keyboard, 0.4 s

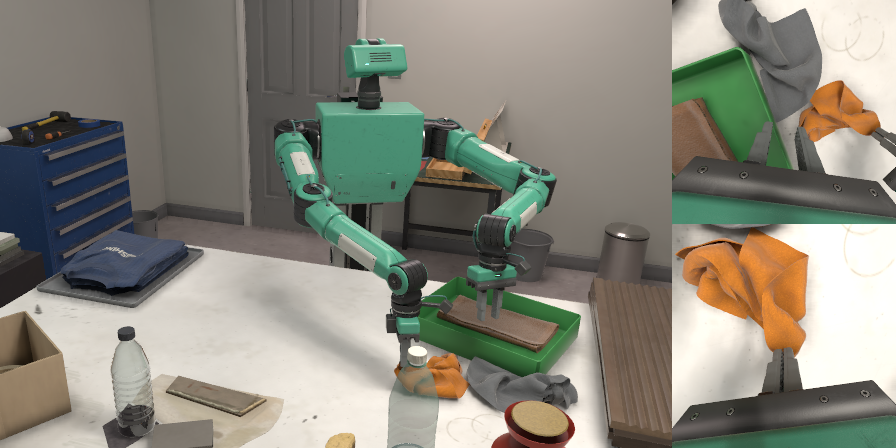R 175 814 1262, 2 100 -8, 3 -8 -100, 2. L 378 727 1333, -1 99 -11, -92 -5 -38, 30. Base. Camera 1687, 1 35 94, 100 -2 0

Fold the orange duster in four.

R> a9 r3 s12 k1 e8 x2
